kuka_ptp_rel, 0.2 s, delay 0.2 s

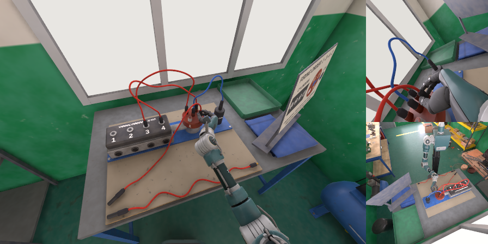R joints 14 13 -25 97 -37 -46 138, 661 -103 159, 86 44 -26, 45 -89 -5, 12, tips 19 31 124, 27 58 127, 6 58 124, -10 43 56, -22 42 51. Torso joints 780. Base. Camera 129 -4 681, 68 0 -74, -1 -100 0

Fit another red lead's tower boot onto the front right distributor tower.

PTP_REL {A1 0.14, A2 0.20, A3 0.16, A4 0.80, A5 0.81, A6 -0.57, A7 -0.81}
GRIP(0.0)
